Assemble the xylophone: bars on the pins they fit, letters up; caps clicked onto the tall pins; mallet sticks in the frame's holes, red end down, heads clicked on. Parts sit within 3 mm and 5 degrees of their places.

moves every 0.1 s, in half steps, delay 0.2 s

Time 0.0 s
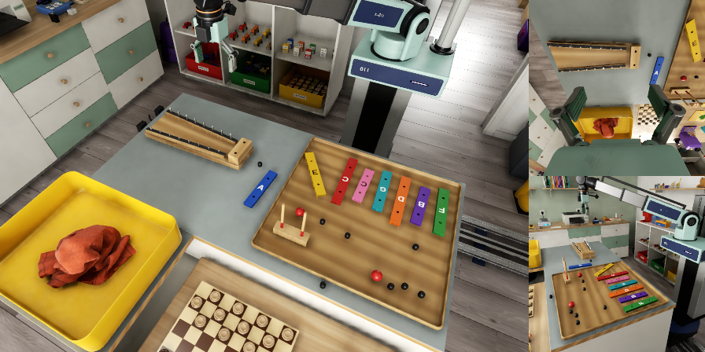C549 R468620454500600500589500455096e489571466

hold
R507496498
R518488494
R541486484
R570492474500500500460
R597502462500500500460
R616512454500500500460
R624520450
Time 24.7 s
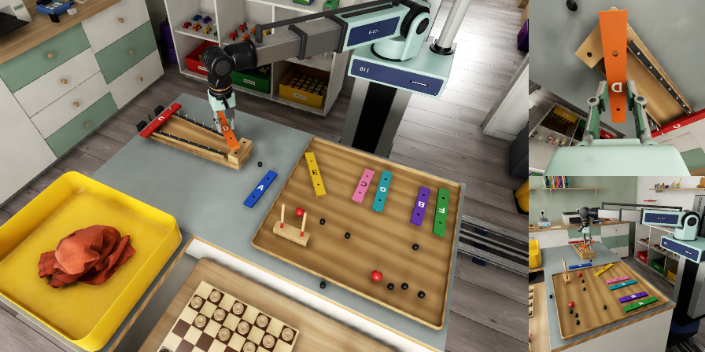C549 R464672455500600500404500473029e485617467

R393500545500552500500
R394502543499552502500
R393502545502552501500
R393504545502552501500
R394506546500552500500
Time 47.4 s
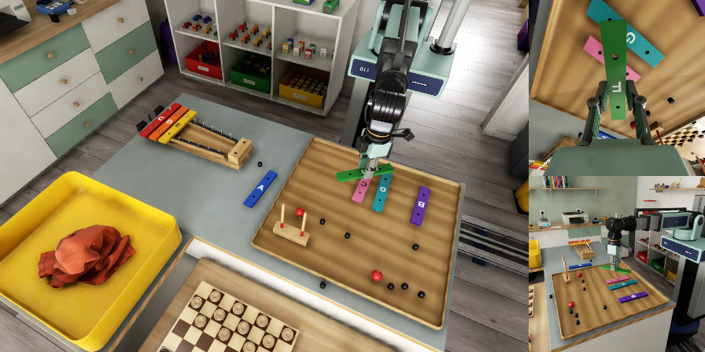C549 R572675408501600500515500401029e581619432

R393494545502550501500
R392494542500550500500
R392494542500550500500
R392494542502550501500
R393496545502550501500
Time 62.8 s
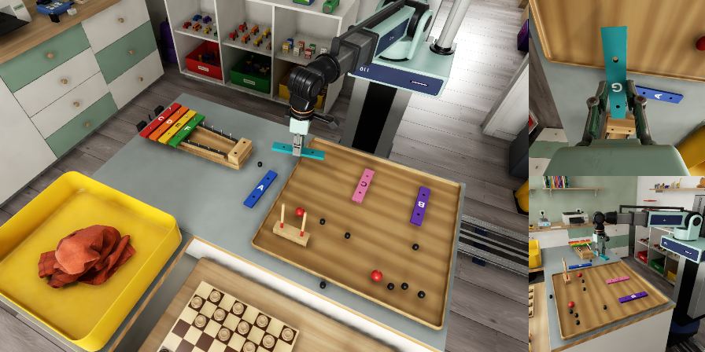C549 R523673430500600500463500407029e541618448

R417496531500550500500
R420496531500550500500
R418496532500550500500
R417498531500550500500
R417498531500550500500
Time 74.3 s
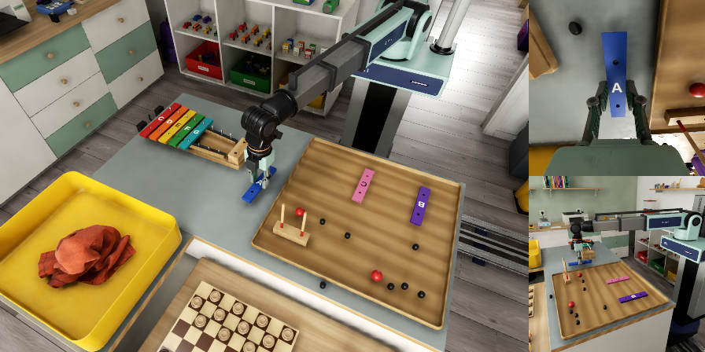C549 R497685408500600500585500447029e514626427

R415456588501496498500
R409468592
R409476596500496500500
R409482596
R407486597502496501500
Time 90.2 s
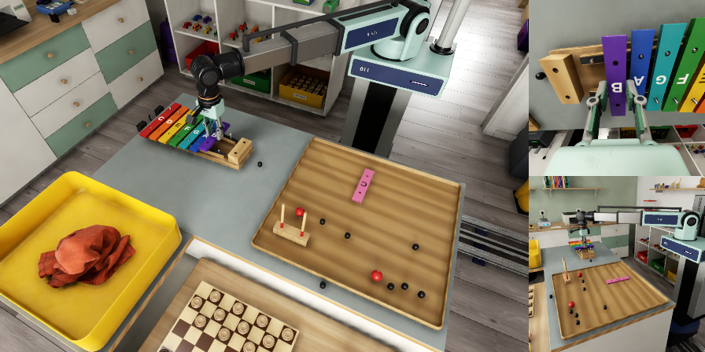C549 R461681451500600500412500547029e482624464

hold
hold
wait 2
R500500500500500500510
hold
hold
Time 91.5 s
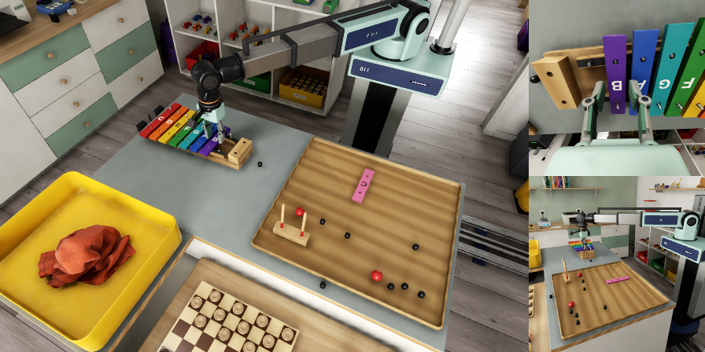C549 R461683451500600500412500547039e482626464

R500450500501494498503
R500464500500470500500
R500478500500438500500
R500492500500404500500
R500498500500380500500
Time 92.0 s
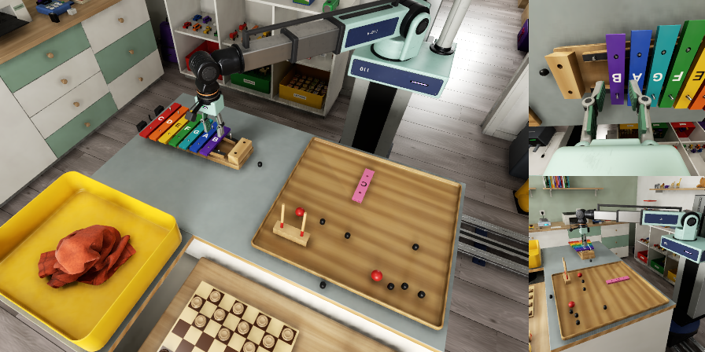C549 R461675451500600500408500540042e482619464

R500500500500366500500
R500500500500360500500
R500500500500358500500
R500500500500364500500
R508492496500396500500
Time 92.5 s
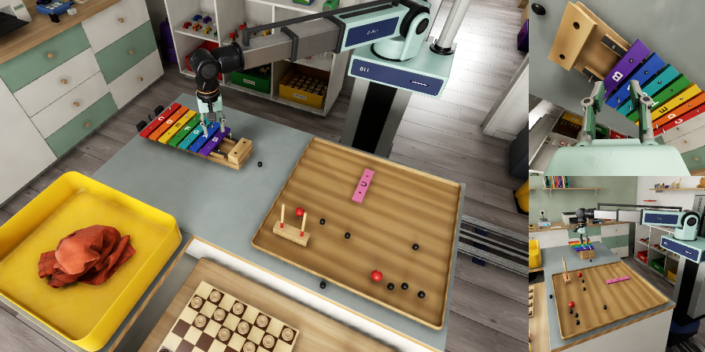C549 R461675451500600500409500458042e482619464

R522484492500432500500
R549478483500456500500
R577478474500462500500
R600482467500458500500
R615486461500454500500
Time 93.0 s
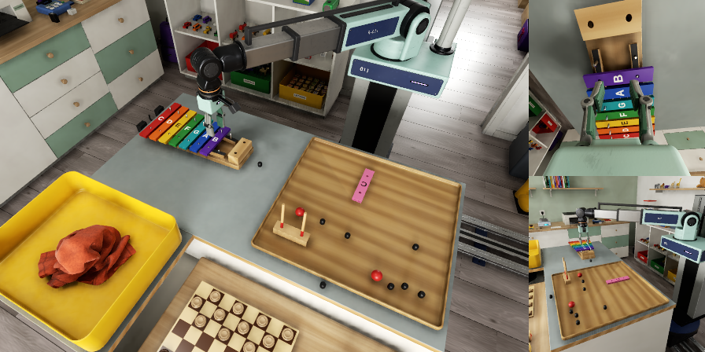C549 R467672449500600500451500413042e488616462

R622492459500452500500
R626494457500450500500
R626496457500450500500
R627498456500450500500
R627500456500450500500
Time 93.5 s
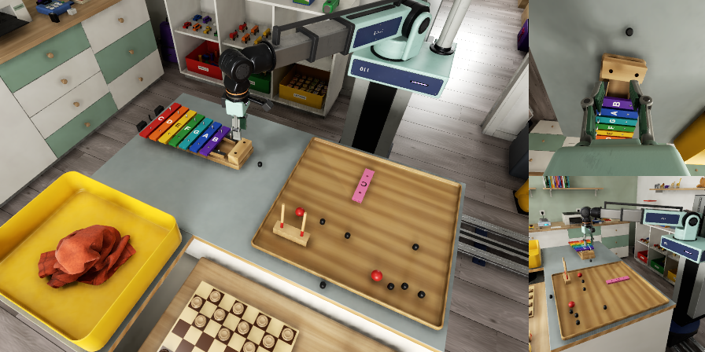C549 R491670441500600500483500402042e510615456

R627502456501450498500
R626502457501450498500
R626502457500450497500
R626504457498450499500
R626504457498450499500
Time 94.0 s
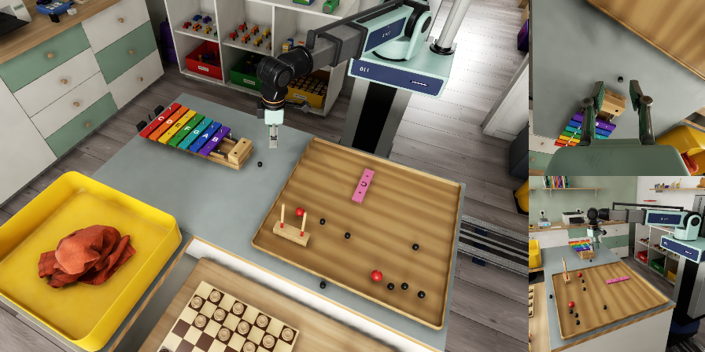C549 R513670433500600501514501401042e533615449

R627506456498450499500
R627506456500450500500
R626508457500450500500
R626510457500450500500
R626512457500450497500
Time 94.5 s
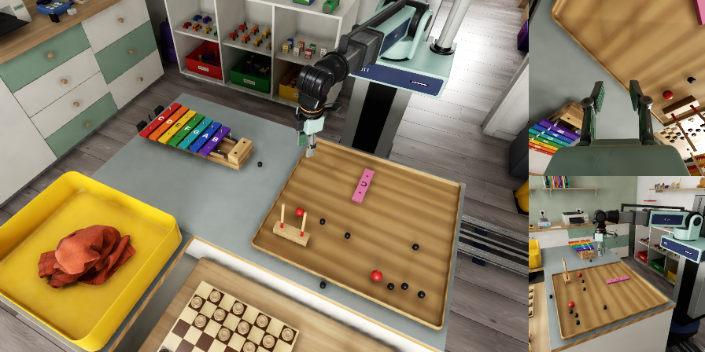C549 R541671423499600500550501413042e556616443

R626514457500450497500
R624518456500450497500
R622524459500450500500
R612530462500454500500
R597536467498460499500
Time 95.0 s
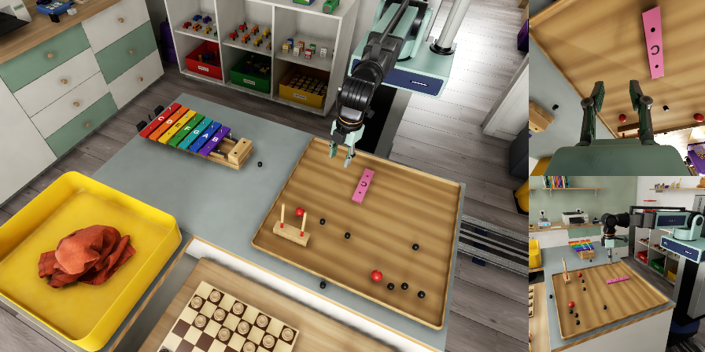C549 R566674414500600500577500436042e576619436

R570536476498472499500
R542534485
R521522493
hold
hold
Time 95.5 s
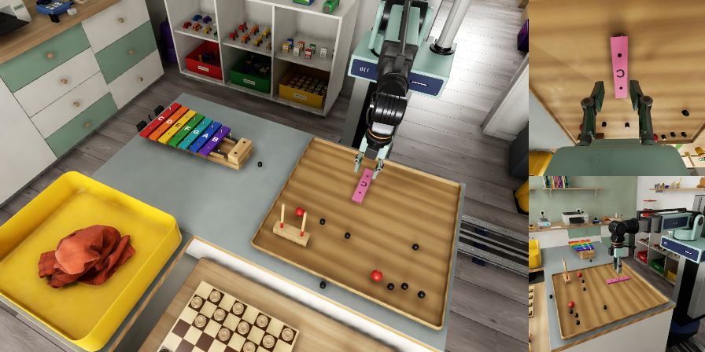C549 R579680409499600500587500451042e588624433

hold
hold
R500518500
R501536498
R501552498
R501556498
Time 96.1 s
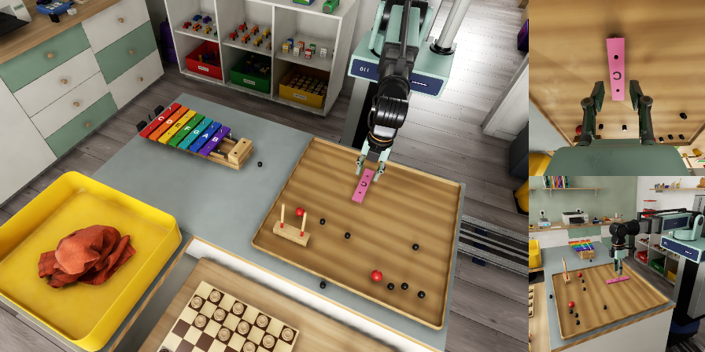C549 R580683409500600500587500452042e588626432

R500548500
R500536500
hold
R500510500
hold
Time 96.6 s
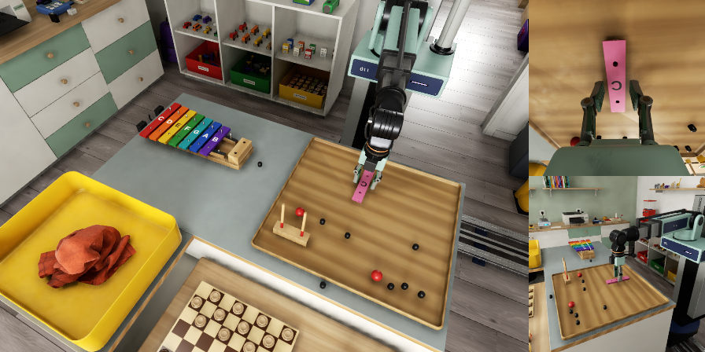C549 R580692409500600500587500452042e588633432

hold
R500500500500500500460
R500500500500500500460
R500500500500500500460
R500500500500500500460
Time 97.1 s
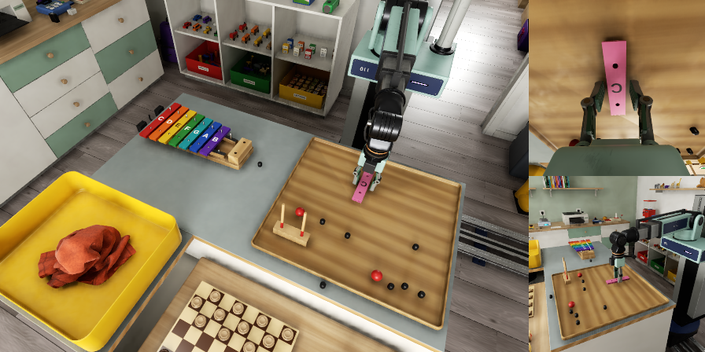C549 R580693409500600500587500452040e588634432

hold
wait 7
R500484500
R500472500500504500500
R500472500500526500500
R500484500501554498500
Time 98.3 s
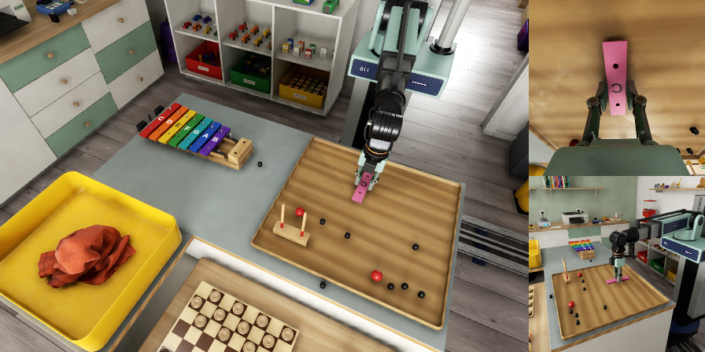C549 R580692408500600500587500451029e588632432

R500494500501582498500
R500498500500602500500
R500500500500614500500
R500500500500618500500
R500500500500620500500
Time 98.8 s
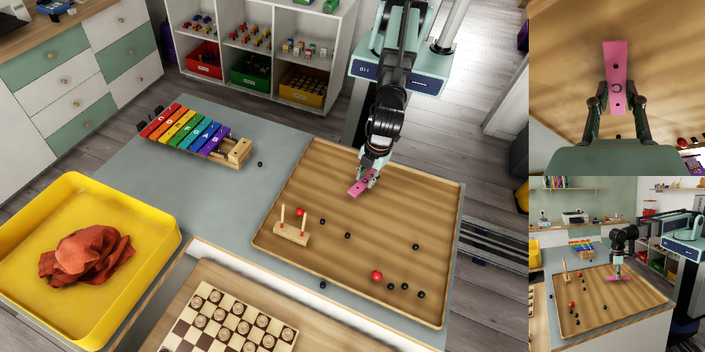C549 R580689409500600500550500414029e588631432

R500500500500620500500
R500500500500620500500
R499498502500616500500
R496488502500590500500
R486474504500560500500
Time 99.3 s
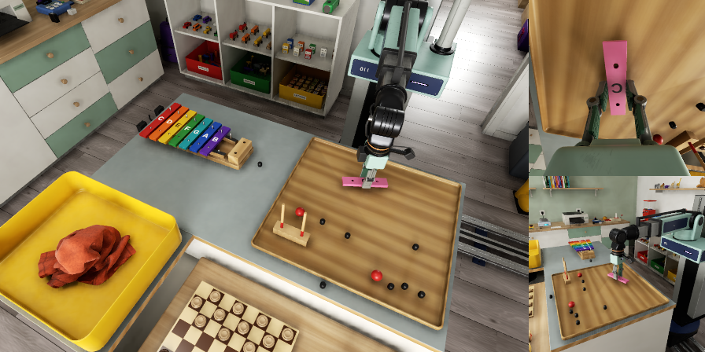C549 R580689409500600500478500402029e588631432

R466458511500540500500
R441450520500536500500
R414450528500542500500
R396456535500546500500
R382464539500548500500
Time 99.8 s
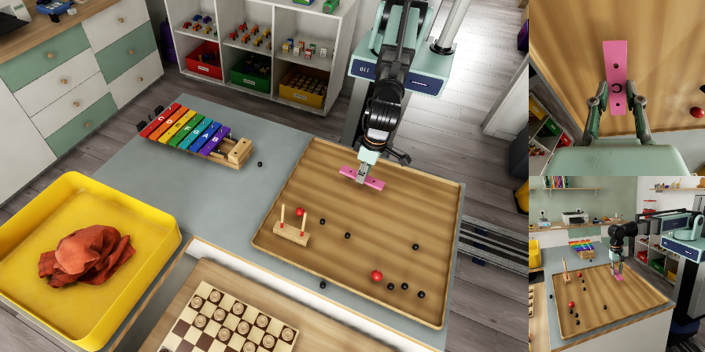C549 R574682411500600500441500419029e581624434

R378472541502548501500
R375476541502548501500
R375482541502550501500
R375484541502550501500
R374486543502550501500
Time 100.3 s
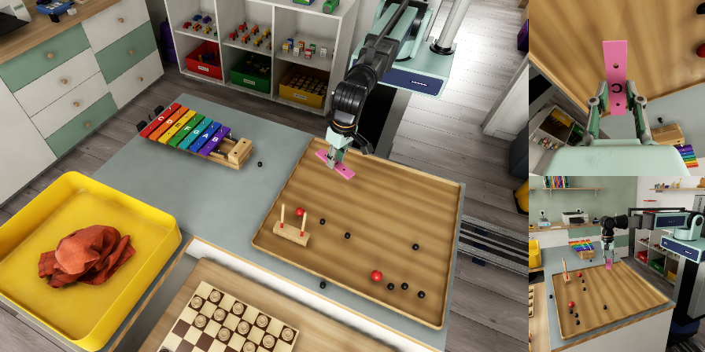C549 R551676419501600500418501443029e561619441

R374488543500548503500
R374490543499548502500
R374492543499548502500
R372494542500550500500
R372496542502550501500
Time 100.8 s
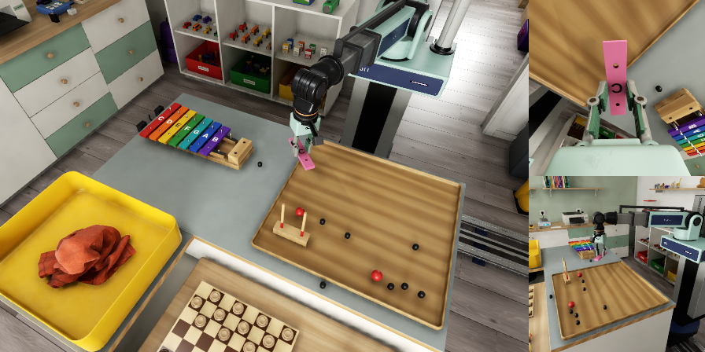C549 R526673427500600500403500474029e539617447

R374496540502550501500
R375496541502550501500
R374498543500548500500
R374500543500548500500
R374502543500548500500
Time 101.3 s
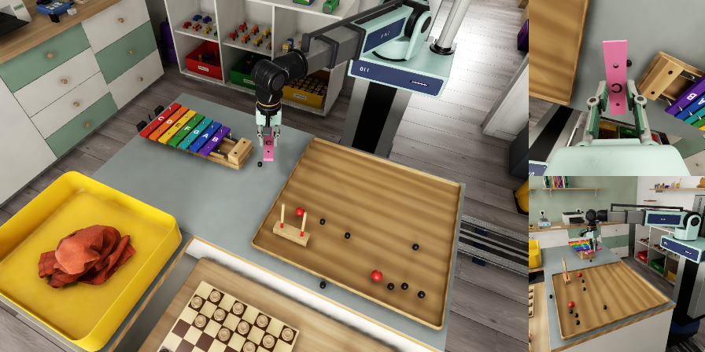C549 R498672437500600500401500512029e517617453

R378506541502548501500
R386510537502544501500
R407516531502534501500
R430520524500524500500
R458518515
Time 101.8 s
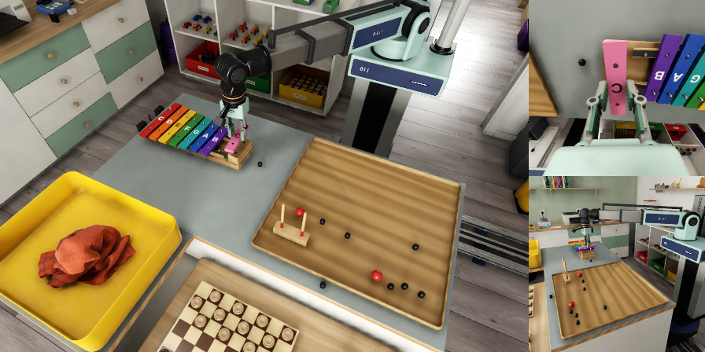C549 R476673444501600500408501540029e495618458

R479514507
hold
R499504502500500503500
hold
hold
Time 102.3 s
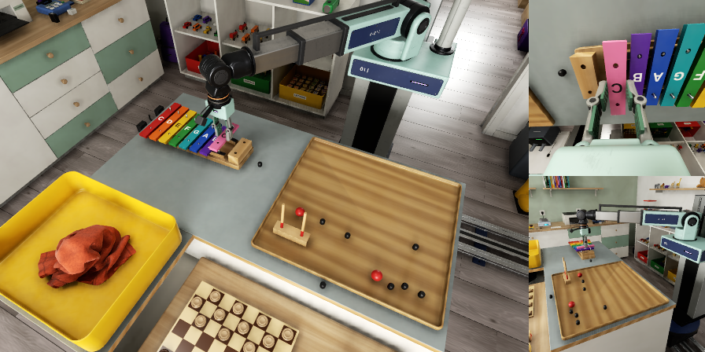C549 R469676447500600500412500547029e490620460

R500500500500500500500
hold
R500502500
R500508500
R500514500
R500520500
R500524500
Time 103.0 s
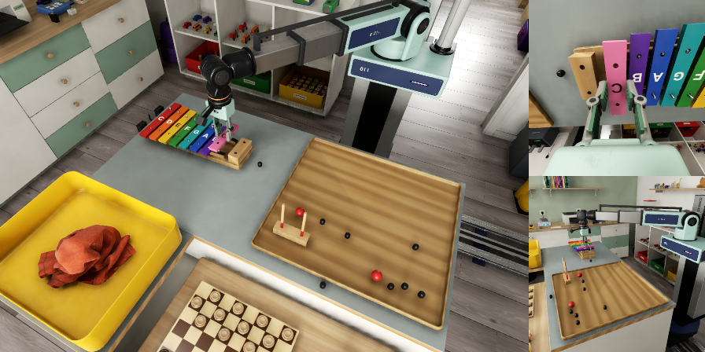C549 R469677447500600500412500547029e490621460

R500526500
R500526500
R500522500
R500516500
hold
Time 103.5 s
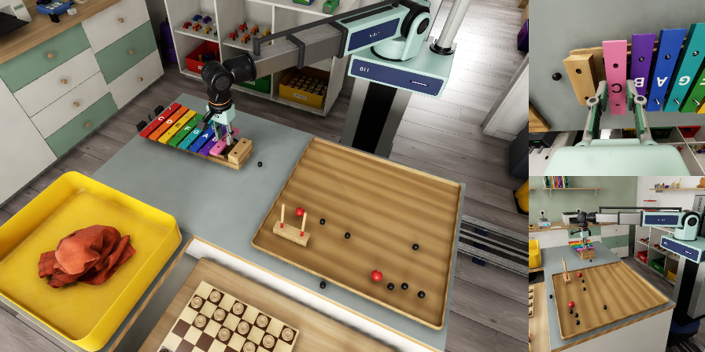C549 R469682447500600500412500547029e490625460

hold
hold
hold
R500500500500500500510
hold
hold
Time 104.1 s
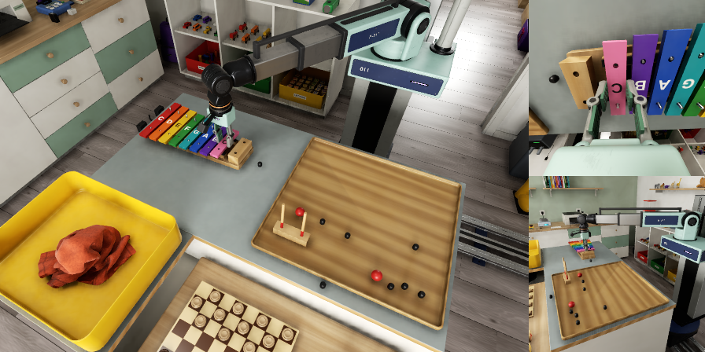C549 R469683447500600500412500547031e490626460

hold
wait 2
R500486500
R504472498500498500487
R523456487
R550450476500496500500
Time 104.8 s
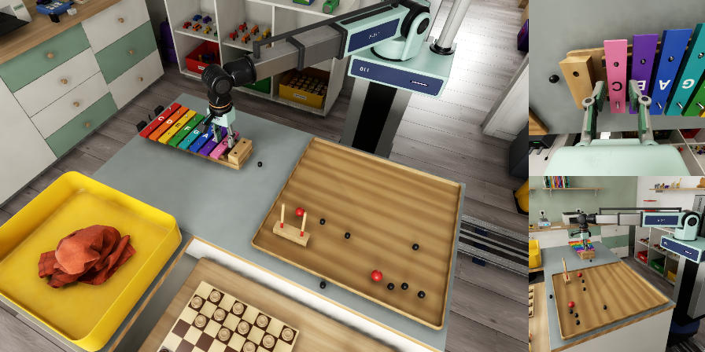C549 R469683447500600500412500547039e490625460

R579456458500496500500
R601466447500494500500
R612484443500494500500
R613502442500494500500
R597528452500494500500
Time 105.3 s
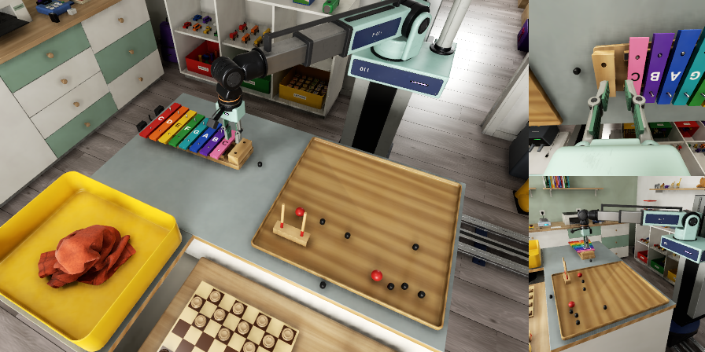C549 R482674440500600500411500545026e504618454

R575550463500494500500
R546554478
R524546489
R509528495
hold
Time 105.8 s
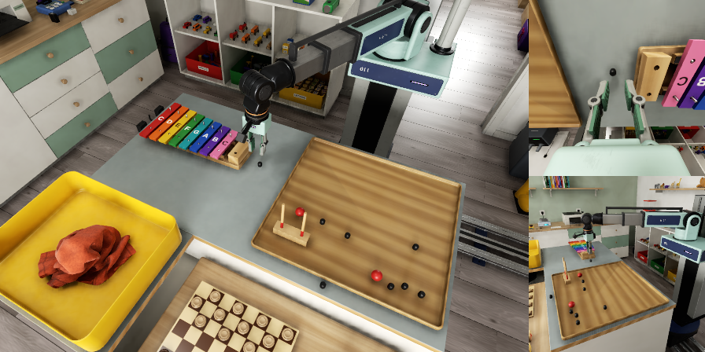C549 R498681432499600500409499541026e517624448

hold
hold
hold
R500518500
R500534500
R499552502
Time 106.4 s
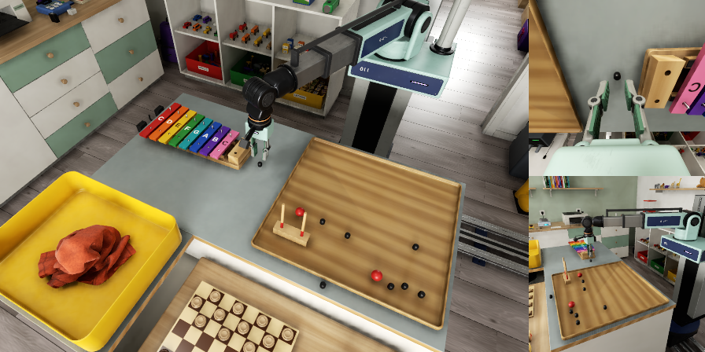C549 R498683431499600500409499541026e517626448

R499556502
R499548502
R500534500
R500520500
hold
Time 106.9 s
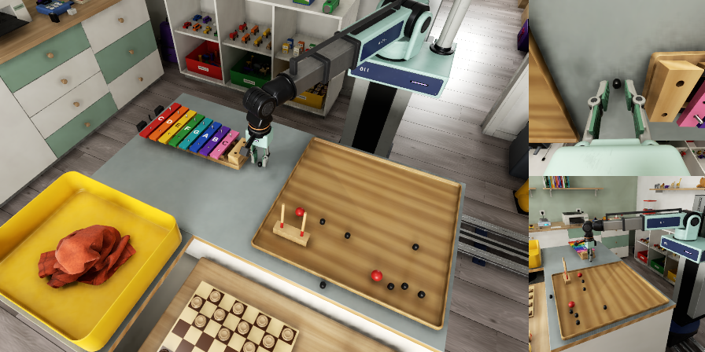C549 R498693431500600500409500541026e517635448

hold
hold
R500500500500500500474
hold
hold
hold
